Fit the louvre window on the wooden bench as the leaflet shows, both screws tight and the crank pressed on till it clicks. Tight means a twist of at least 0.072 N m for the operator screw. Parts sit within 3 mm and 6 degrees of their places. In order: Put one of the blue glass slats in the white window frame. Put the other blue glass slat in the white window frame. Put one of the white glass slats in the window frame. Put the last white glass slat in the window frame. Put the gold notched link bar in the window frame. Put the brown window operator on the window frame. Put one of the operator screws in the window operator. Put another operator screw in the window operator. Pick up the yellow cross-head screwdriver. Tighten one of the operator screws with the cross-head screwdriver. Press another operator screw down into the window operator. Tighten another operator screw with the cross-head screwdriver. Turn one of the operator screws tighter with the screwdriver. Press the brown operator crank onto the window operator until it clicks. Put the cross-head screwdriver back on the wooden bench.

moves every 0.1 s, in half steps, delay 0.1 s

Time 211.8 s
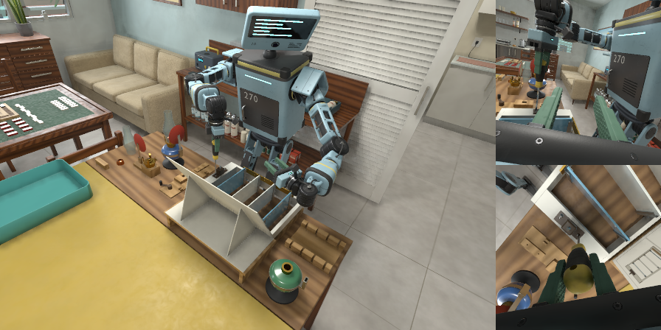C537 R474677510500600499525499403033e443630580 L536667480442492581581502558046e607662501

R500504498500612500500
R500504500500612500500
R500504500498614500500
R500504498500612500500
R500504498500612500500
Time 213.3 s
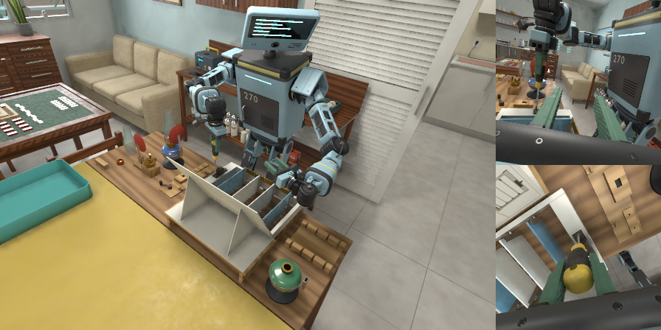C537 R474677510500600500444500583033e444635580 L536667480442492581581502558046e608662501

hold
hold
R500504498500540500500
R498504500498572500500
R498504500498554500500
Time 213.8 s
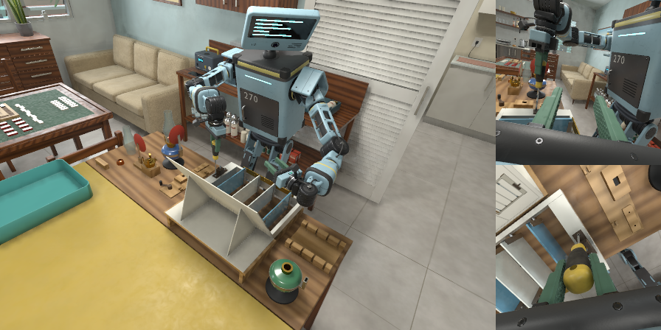C537 R474677510499600500454500589033e444635580 L536667480442492581581502558046e608662501

hold
hold
hold
R500504498500542500500
R498504500498574500500
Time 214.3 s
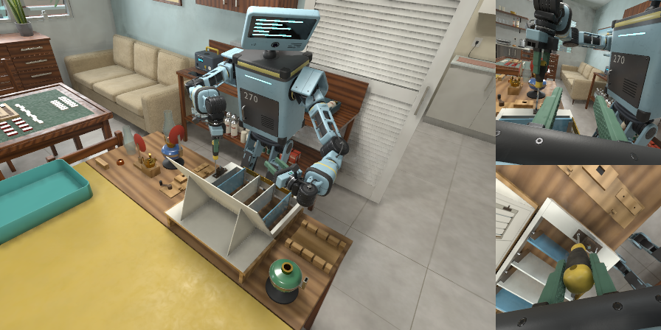C537 R474677510500600500475500597033e444636580 L536667480442492581581502558046e608662501

R498504500498554500500
R498504498500522500500
R500504498500508500500
hold
hold
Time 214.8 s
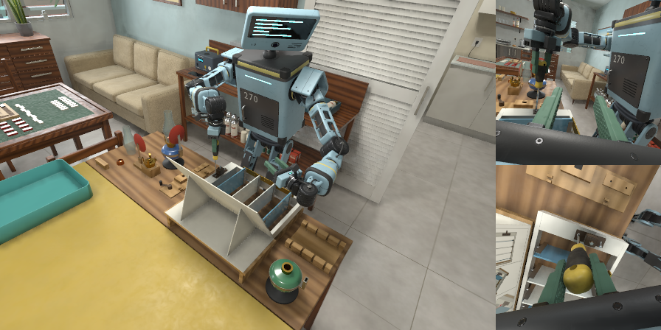C537 R474677510499600500509500600033e444637580 L536667480442492581581502558046e607662501

R498504498500460500500
R500504498500416500500
R500504498500400500500
R500504498500396500500
R500504498500396500500
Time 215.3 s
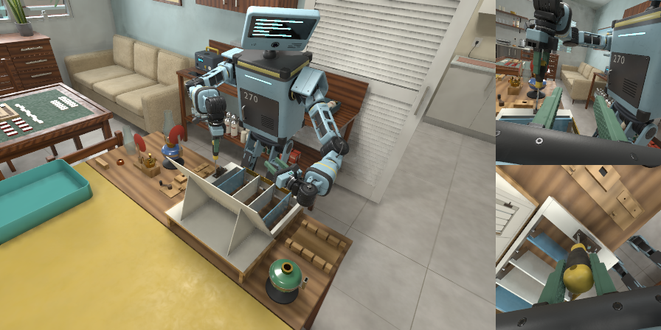C537 R474677510499600500462500592033e444635580 L536667480442492581581502558046e607662501

R502504500500396500500
R502504500500398500500
R502504500500396500500
R500504500500396500500
R500504500500398498500
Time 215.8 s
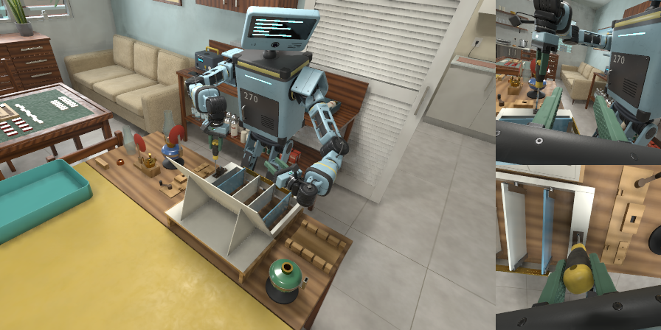C537 R474677510499600500401499511033e444632580 L536667480442492581581502558046e607662501

R500504500500396500500
R502504500500396500500
R500504500500396500500
R500504502500398500500
R500504502500398500500e498504502
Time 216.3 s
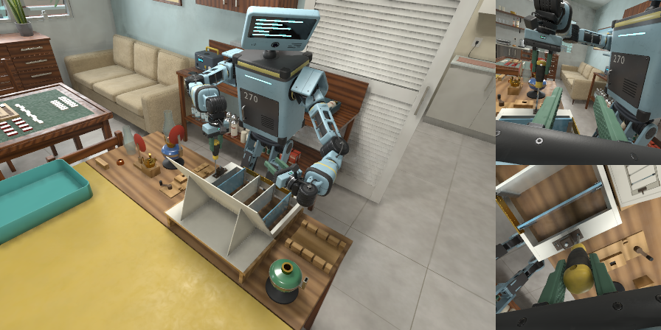C537 R474677510500600499428499430033e443631580 L536667480442492581581502558046e607662501

R500504500502396500500
R500504500502396500500
R500504502500404500500
R500504502500440500500
hold
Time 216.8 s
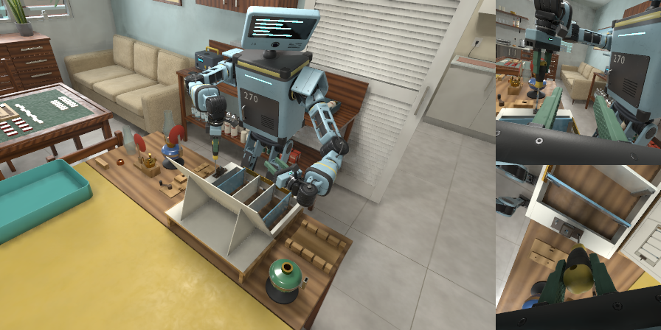C537 R474677511500600499515499401033e443630580 L536667480442492581581502558046e607662501

hold
hold
R500494500 L483476510499488492488
R500480500 L466452521500474482500
R500452502 L463440527499470478500
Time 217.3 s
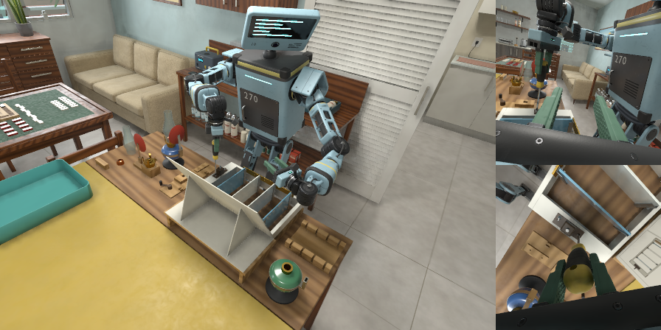C537 R474677510500600500524500403033e442630580 L534665480439493579579500561046e610661501

R497436508 L463442527501470478500
R486448532 L461444525501470480500
R474470558e443482540 L461444523501470480500
R466484579e427482556 L461442523499470478500
R464492592e426490565 L463440525499470478500
